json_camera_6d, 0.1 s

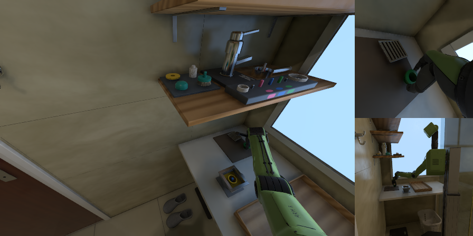R 473 182 795, 11 82 56, 56 -52 65, 27, tips 15 17 124, 15 75 125, 6 43 73, -10 40 65. Base. Camera 680, 0 -78 -63
{"arm": {"position": [0.473, 0.182, 0.795], "rotation": [-0.822, -0.241, 0.516, 0.558, -0.522, 0.645], "gripper": 0.027, "thumb": [0.015, 0.017, 0.124], "index": [0.015, 0.075, 0.125], "middle": [0.006, 0.043, 0.073], "ring": [-0.010, 0.040, 0.065]}, "base": [0.000, 0.000, 0.000]}

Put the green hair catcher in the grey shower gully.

{"arm": {"position": [0.473, 0.182, 0.795], "rotation": [-0.822, -0.242, 0.515, 0.558, -0.522, 0.645], "gripper": 0.012, "thumb": [0.015, 0.027, 0.123], "index": [0.016, 0.065, 0.124], "middle": [0.006, 0.043, 0.070], "ring": [-0.010, 0.040, 0.062]}, "base": [0.000, 0.000, 0.000]}
